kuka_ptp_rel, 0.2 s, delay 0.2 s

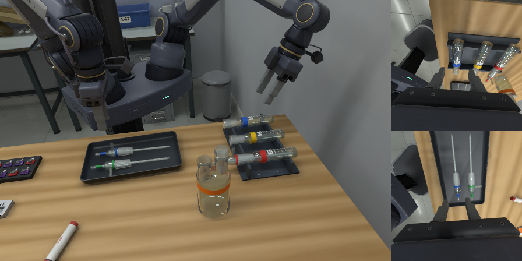R joints 11 8 12 119 -28 58 -40, 354 -258 124, -2 -3 -100, 85 -53 0, 39. L joints -6 52 -6 54 7 88 59, 572 131 129, -25 -36 -90, 83 -56 0, 56. Torso joints 457. Camera 968 -453 498, -63 52 -58, 66 75 -5

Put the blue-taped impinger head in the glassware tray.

R: PTP_REL {A1 0.00, A2 -0.07, A3 0.01, A4 -0.01, A5 0.10, A6 0.08, A7 -0.04}
R: GRIP(79.1)
